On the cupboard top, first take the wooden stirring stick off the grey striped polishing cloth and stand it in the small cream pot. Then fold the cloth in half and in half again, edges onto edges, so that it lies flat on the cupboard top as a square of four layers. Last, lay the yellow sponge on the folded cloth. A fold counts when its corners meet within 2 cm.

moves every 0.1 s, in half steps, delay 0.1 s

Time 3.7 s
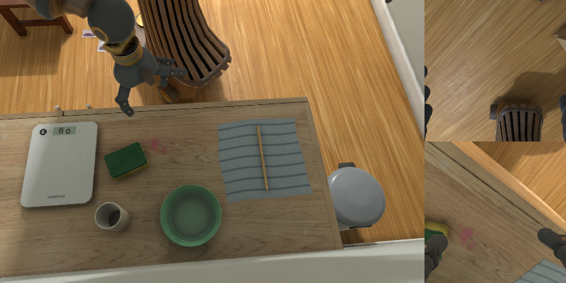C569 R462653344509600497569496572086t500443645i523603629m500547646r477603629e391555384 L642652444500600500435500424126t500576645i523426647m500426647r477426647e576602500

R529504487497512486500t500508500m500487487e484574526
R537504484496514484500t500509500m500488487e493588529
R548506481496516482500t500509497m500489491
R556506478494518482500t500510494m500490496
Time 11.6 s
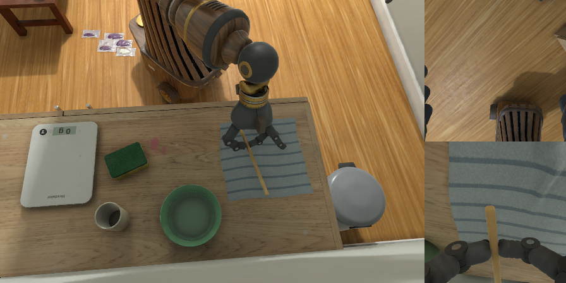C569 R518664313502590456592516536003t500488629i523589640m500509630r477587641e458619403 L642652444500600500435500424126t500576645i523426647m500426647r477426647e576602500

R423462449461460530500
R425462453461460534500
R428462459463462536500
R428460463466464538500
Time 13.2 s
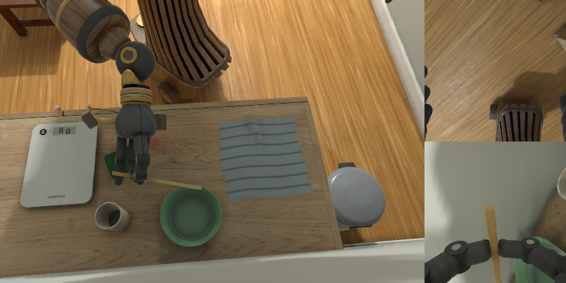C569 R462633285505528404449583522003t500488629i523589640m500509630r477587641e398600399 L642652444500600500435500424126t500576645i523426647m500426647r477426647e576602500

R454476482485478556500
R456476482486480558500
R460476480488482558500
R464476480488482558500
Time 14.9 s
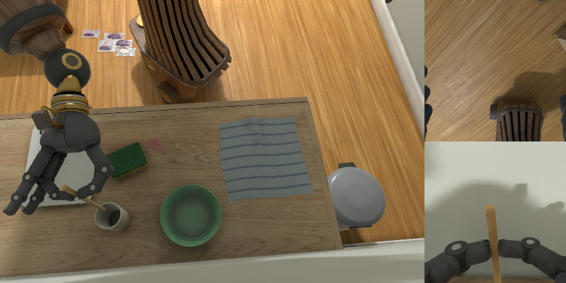C569 R444622274517517403402500483003t500488629i523589640m500509630r477587641e387573392 L642652444500600500435500424126t500576645i523426647m500426647r477426647e576602500

R499556492
R502574496
R502580500
R502574500
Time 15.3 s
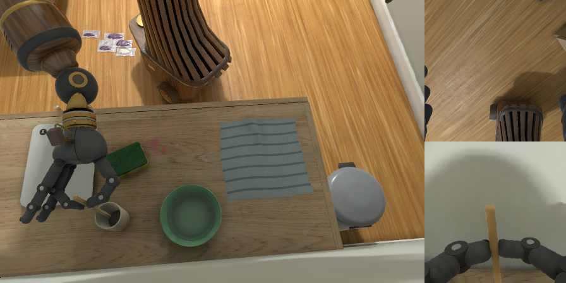C569 R444637273517517403401500483003t500488629i523589640m500509630r477587641e394594398 L642652444500600500435500424126t500576645i523426647m500426647r477426647e576602500

R502556502
R500538504
R498520502
hold
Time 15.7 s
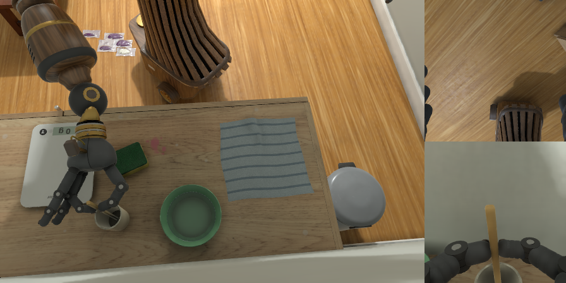C569 R444646273517517403402500483003t500488629i523589640m500509630r477587641e399602401 L642652444500600500435500424126t500576645i523426647m500426647r477426647e576602500

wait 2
R500498500
hold
R500496500
hold
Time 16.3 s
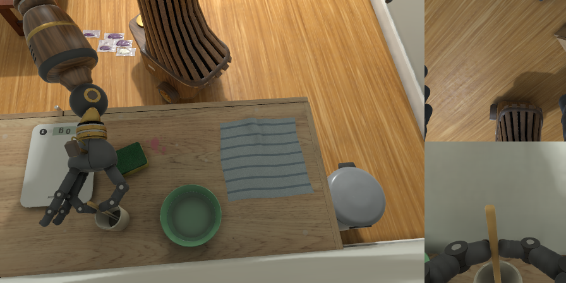C569 R444646273517517403401500483003t500488629i523589640m500509630r477587641e399602400 L642652444500600500435500424126t500576645i523426647m500426647r477426647e576602500

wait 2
Rt500501500i500501499m500497499r500502499
Rt500501500i500501500m500499500r500501500
Rt500498500m500501500
Rt500497500i500501499m500503500
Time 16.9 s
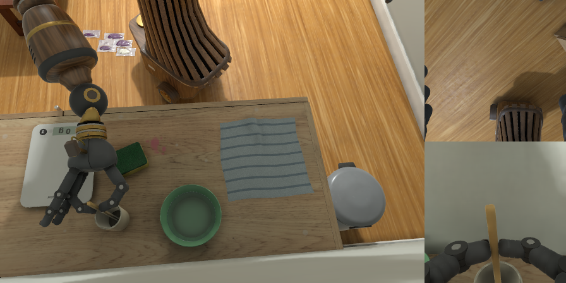C569 R444646273517517403401500483004t500487629i523588641m500510631r477587641e399602400 L642652444500600500435500424126t500576645i523426647m500426647r477426647e576602500

Rt500496499m500504499
Rt500492500i500504498m500509500r500505497
Rt500485501i500509494m500516500r500506496
Rt500481504i500511492m500522505r500511492
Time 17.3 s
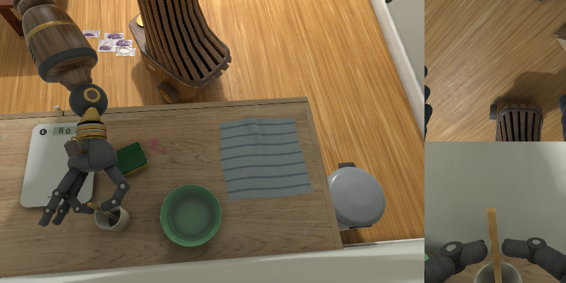C569 R444646273517517403401500483021t500480629i523592638m500518631r477590640e399602400 L642652444500600500435500424126t500576645i523426647m500426647r477426647e576602500

Rt500481508i500509493m500520508r500507495
Rt500487506i500506495r500505496
Rr500505496
Ri500502498
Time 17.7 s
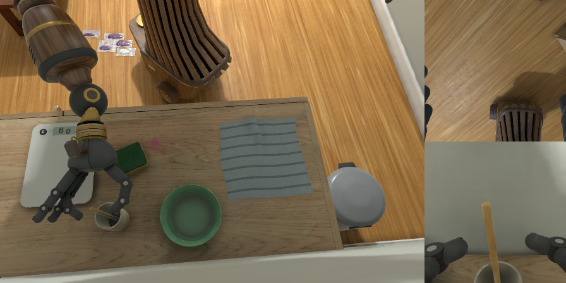C569 R444646273517517403401500483057t500463635i523601631m500538639r477596635e399602400 L642652444500600500435500424126t500576645i523426647m500426647r477426647e576602500

Rr500506494
Ri500501499r500504496
Ri500503497r500504497
Rt500499500r500502498
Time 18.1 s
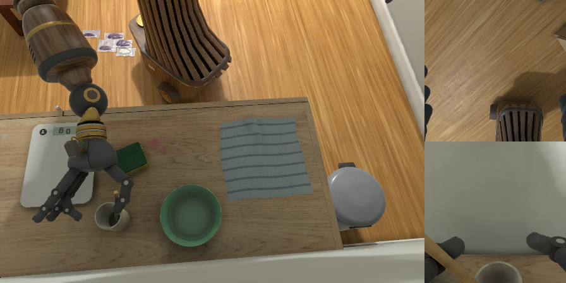C569 R444646273517517403401500483059t500461637i523600631m500538639r477599632e399602400 L642652444500600500435500424126t500576645i523426647m500426647r477426647e576602500

Rr500504497
Rr500502498
R498488500
R498472500
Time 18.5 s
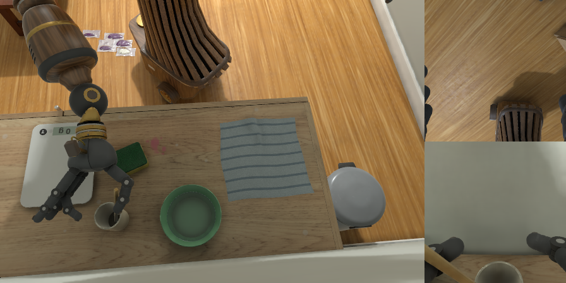C569 R444645273517517403401500483060t500460637i523600631m500538639r477601630e399601400 L642652444500600500435500424126t500576645i523426647m500426647r477426647e576602500

R497450506r500502498
R494430521498502500500r500503497
R494428539494502501500
R493450553494502501500
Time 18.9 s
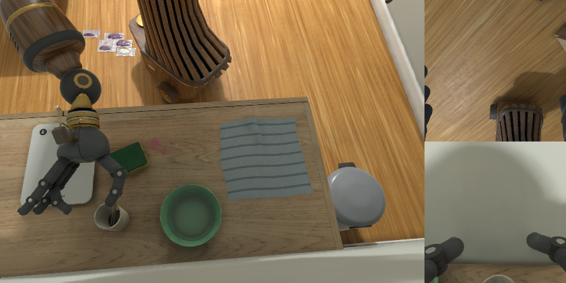C569 R443632277516515402401500484060t500460637i523600631m500538639r477600631e388586397 L642652444500600500435500424126t500576645i523426647m500426647r477426647e576602500

R494466559492504501500
R495478567490506501500
R496490577490506499500
R495496573490506499500
